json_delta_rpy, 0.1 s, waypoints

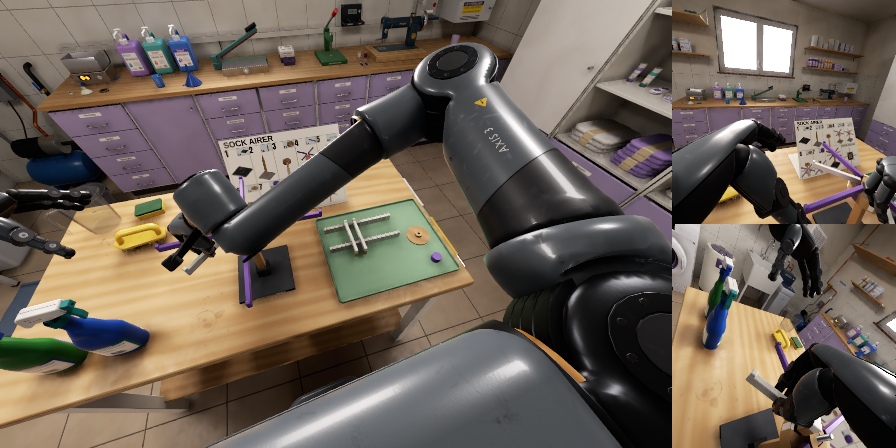R 472 144 284, 3 1 -100, 74 67 3, 5, tips 17 36 123, 24 57 125, 6 57 125, -14 43 57. L 539 333 378, 7 -69 -72, -99 7 -16, 96, tips 17 13 122, 29 -106 123, 6 -107 125, -18 -107 121. Base. Head -20 52. Camera 121 -26 716, 58 -21 -78, -34 -94 0

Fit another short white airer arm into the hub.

{"right": {"position": {"x": -0.3, "y": -0.6, "z": -4.2}, "rotation": {"roll": 0.1, "pitch": -0.5, "yaw": -0.2}, "grip": 0.00, "thumb": {"thumb_x": 2.0, "thumb_y": 15.3, "thumb_z": -5.2}, "index": {"index_x": -1.0, "index_y": -8.6, "index_z": -3.0}, "middle": {"middle_x": 0.0, "middle_y": -7.5, "middle_z": -3.3}, "ring": {"ring_x": 0.1, "ring_y": 0.0, "ring_z": -0.1}}, "left": {"position": {"x": 0.0, "y": 0.9, "z": -0.6}, "rotation": {"roll": 0.1, "pitch": 0.2, "yaw": 0.4}}, "base": {"forward": 0.2, "left": 0.0, "turn_left": 0.0}, "head": {"pan": 0.5, "tilt": -0.4}}
